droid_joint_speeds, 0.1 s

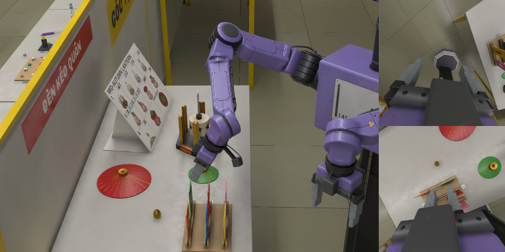R joints 125 42 46 105 -65 -94 148, 539 -293 199, 20 -40 -90, -90 -44 -1, 29. L joints 144 25 38 90 -14 -90 62, 528 181 327, 0 0 -100, 0 -100 0, 94. Torso joints 815. Base. Camera 1454 718 1239, -56 -63 -54, -73 69 -5

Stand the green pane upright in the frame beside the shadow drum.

[-0.03, 0.02, -0.10, -0.38, 0.66, 0.00, 0.70, 0.69, -0.01, 0.00, 0.00, 0.00, -0.01, 0.01, -0.01, 0.00, 0.004, 0.000, 0.000, 0.00]
